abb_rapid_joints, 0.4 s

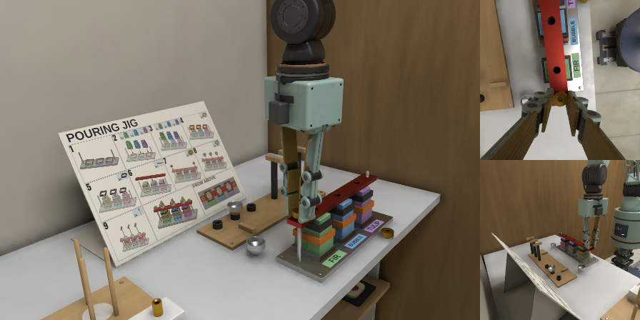R joints -12 38 115 0 27 116, 703 150 134, 0 0 -100, -97 24 0, 26. Torso joints 157. Camera 323 697 456, 66 -68 -32, -72 -69 -3
MoveAbsJ [-12.5,37.9,114.8,0.4,27.3,116.2], vmax, fine, tool0;
g_MoveTo 26.3;
Set_torso [156.5];

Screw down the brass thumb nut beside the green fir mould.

MoveAbsJ [-12.5,37.9,114.8,0.3,27.5,154.5], vmax, fine, tool0;
g_MoveTo 15.4;
